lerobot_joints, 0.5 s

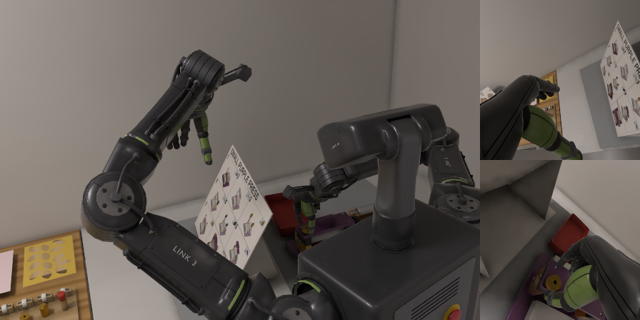R joints 95 52 -97 127 -126 86 -88, 457 -189 143, 1 1 -100, 97 -25 0, 29, tips 16 15 125, 15 74 126, 6 44 74, -10 41 66, -21 39 59. L joints 134 33 -86 91 96 -97 59, 455 118 470, 0 0 -100, -100 0 0, 96, tips 15 12 123, 21 -106 124, 4 -106 125, -13 -107 122, -28 -104 102. Torso joints 443. Base. Camera -400 550 912, 75 -48 -45, -57 -82 -8
{"right_j1.pos": 95.5, "right_j2.pos": 51.6, "right_j3.pos": -97.0, "right_j4.pos": 126.5, "right_j5.pos": -126.3, "right_j6.pos": 85.6, "right_j7.pos": -87.9, "right_grip.pos": 30, "right_thumb_x.pos": 15.7, "right_thumb_y.pos": 15.1, "right_thumb_z.pos": 124.7, "right_index_x.pos": 15.4, "right_index_y.pos": 74.0, "right_index_z.pos": 125.6, "right_middle_x.pos": 6.3, "right_middle_y.pos": 43.5, "right_middle_z.pos": 74.4, "right_ring_x.pos": -10.0, "right_ring_y.pos": 40.5, "right_ring_z.pos": 66.4, "right_little_x.pos": -20.8, "right_little_y.pos": 39.1, "right_little_z.pos": 59.3, "left_j1.pos": 133.9, "left_j2.pos": 32.6, "left_j3.pos": -86.4, "left_j4.pos": 91.3, "left_j5.pos": 96.0, "left_j6.pos": -97.2, "left_j7.pos": 59.3, "left_grip.pos": 100, "left_thumb_x.pos": 15.0, "left_thumb_y.pos": 12.0, "left_thumb_z.pos": 123.1, "left_index_x.pos": 21.1, "left_index_y.pos": -105.6, "left_index_z.pos": 124.2, "left_middle_x.pos": 4.0, "left_middle_y.pos": -106.2, "left_middle_z.pos": 125.3, "left_ring_x.pos": -12.5, "left_ring_y.pos": -106.9, "left_ring_z.pos": 121.5, "left_little_x.pos": -28.1, "left_little_y.pos": -104.4, "left_little_z.pos": 102.2, "t1.pos": 443.3, "forward.pos": 0.0, "left.pos": 0.0, "turn_left.pos": 0.0}

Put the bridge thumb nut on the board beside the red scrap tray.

{"right_j1.pos": 95.4, "right_j2.pos": 51.9, "right_j3.pos": -96.9, "right_j4.pos": 128.8, "right_j5.pos": -126.4, "right_j6.pos": 86.8, "right_j7.pos": -86.5, "right_grip.pos": 26, "right_thumb_x.pos": 15.3, "right_thumb_y.pos": 19.0, "right_thumb_z.pos": 124.3, "right_index_x.pos": 15.1, "right_index_y.pos": 74.4, "right_index_z.pos": 125.7, "right_middle_x.pos": 6.3, "right_middle_y.pos": 43.9, "right_middle_z.pos": 74.2, "right_ring_x.pos": -10.0, "right_ring_y.pos": 40.6, "right_ring_z.pos": 66.6, "right_little_x.pos": -21.0, "right_little_y.pos": 39.4, "right_little_z.pos": 59.5, "left_j1.pos": 133.8, "left_j2.pos": 32.5, "left_j3.pos": -86.4, "left_j4.pos": 91.3, "left_j5.pos": 96.0, "left_j6.pos": -97.2, "left_j7.pos": 59.3, "left_grip.pos": 100, "left_thumb_x.pos": 15.0, "left_thumb_y.pos": 12.0, "left_thumb_z.pos": 123.1, "left_index_x.pos": 21.1, "left_index_y.pos": -105.6, "left_index_z.pos": 124.2, "left_middle_x.pos": 4.0, "left_middle_y.pos": -106.2, "left_middle_z.pos": 125.3, "left_ring_x.pos": -12.5, "left_ring_y.pos": -106.9, "left_ring_z.pos": 121.5, "left_little_x.pos": -28.1, "left_little_y.pos": -104.4, "left_little_z.pos": 102.2, "t1.pos": 443.3, "forward.pos": -0.1, "left.pos": 0.0, "turn_left.pos": 0.0}
